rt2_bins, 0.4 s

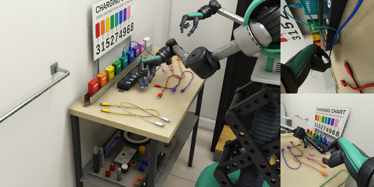R 460 -303 163, 6 62 -78, 79 45 42, 14, tips 15 27 124, 15 67 126, 6 44 74, -10 40 66, -22 39 60. L 514 104 38, -17 78 -61, -97 -22 -1, 3, tips 14 -34 124, 16 -60 126, 7 -44 63, -10 -41 56, -22 -41 51. Base. Camera 1 1328 744, 34 -80 -50, -91 -42 4

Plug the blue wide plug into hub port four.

0 128 128 128 128 128 128 218 128 128 128 128 128 128 128 128 128 128 128 128 128 128 128 128 128 134 124 128 128 255 128 128 128 128 128 128 128 127 127 128 127 128 128 127 127 128 128 128
